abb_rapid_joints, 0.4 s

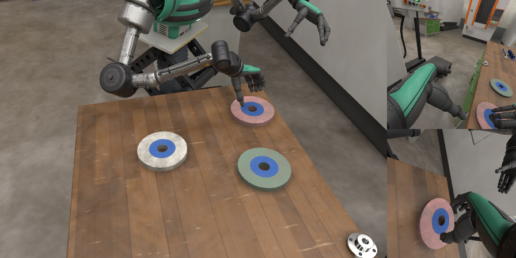R joints 7 45 -3 127 74 -77 -66, 410 -183 71, 36 3 -93, -1 100 2, 73, tips 15 3 124, 21 91 126, 4 91 125, -12 91 122, -28 92 108. L joints 27 21 -15 125 42 -73 52, 501 38 212, 7 -75 -66, -100 -1 -9, 96, tips 15 12 123, 21 -106 124, 4 -106 125, -13 -107 122, -28 -104 102. Torso joints 238. Camera 698 -986 678, -39 63 -67, 85 53 0
T_ROB_R: MoveAbsJ [6.5,44.6,-2.9,127.3,73.9,-77.0,-65.8], vmax, fine, tool0;
T_ROB_R: g_MoveTo 73.3;
T_ROB_R: Set_thumb [14.7,2.6,124.1];
T_ROB_R: Set_index [21.1,90.6,125.6];
T_ROB_R: Set_middle [4.4,91.2,124.9];
T_ROB_R: Set_ring [-12.2,91.0,122.1];
T_ROB_R: Set_little [-27.8,92.4,107.7];
T_ROB_L: MoveAbsJ [27.3,20.8,-14.6,125.4,42.2,-73.5,52.0], vmax, fine, tool0;
T_ROB_L: g_MoveTo 96.0;
T_ROB_L: Set_thumb [15.0,12.0,123.1];
T_ROB_L: Set_index [21.1,-105.6,124.2];
T_ROB_L: Set_middle [4.0,-106.2,125.3];
T_ROB_L: Set_ring [-12.6,-106.9,121.5];
T_ROB_L: Set_little [-28.1,-104.4,102.2];
Set_torso [237.5];

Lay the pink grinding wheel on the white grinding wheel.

T_ROB_R: MoveAbsJ [16.6,40.7,-13.3,122.4,73.8,-78.4,-68.7], vmax, fine, tool0;
T_ROB_R: g_MoveTo 73.2;
T_ROB_R: Set_thumb [14.6,2.7,124.0];
T_ROB_R: Set_index [21.1,91.1,125.7];
T_ROB_R: Set_ring [-12.1,91.2,122.1];
T_ROB_R: Set_little [-27.6,92.1,108.1];
T_ROB_L: MoveAbsJ [27.3,20.8,-14.6,125.4,42.3,-73.5,52.0], vmax, fine, tool0;
